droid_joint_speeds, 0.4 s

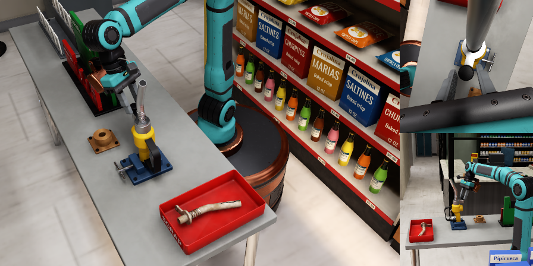R joints -41 -5 98 20 88 83, 422 411 1035, -24 23 -94, 68 73 1, 37. Camera 415 1374 1789, -14 -72 -68, -98 20 -1

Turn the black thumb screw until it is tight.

[-0.08, 0.15, -0.16, -0.19, 0.39, -1.20, 0.85]
